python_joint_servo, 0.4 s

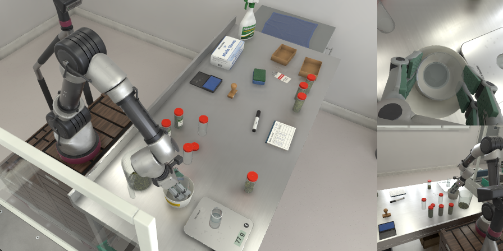R joints 2 19 120 47 31 -91, 748 -51 87, 30 36 -88, 77 -64 0, 68. Camera 1052 -583 1154, -30 57 -76, 86 50 3
arm.servo_j([0.030, 0.336, 2.099, 0.820, 0.536, -1.596])
arm.gripper.move(0.068)

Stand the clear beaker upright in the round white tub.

arm.servo_j([0.029, 0.338, 2.097, 0.820, 0.536, -1.595])
arm.gripper.move(0.083)
